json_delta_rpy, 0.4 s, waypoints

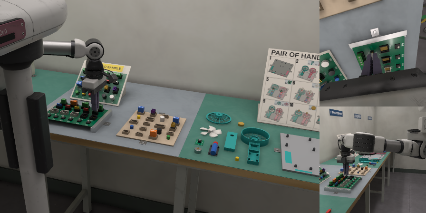R 696 -50 855, 0 1 -100, -100 4 0, 4. Camera -449 -550 1427, 89 19 -41, 23 -97 5

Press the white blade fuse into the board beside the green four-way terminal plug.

{"arm": {"position": {"x": -0.9, "y": 0.6, "z": -16.3}, "grip": 0.00}}
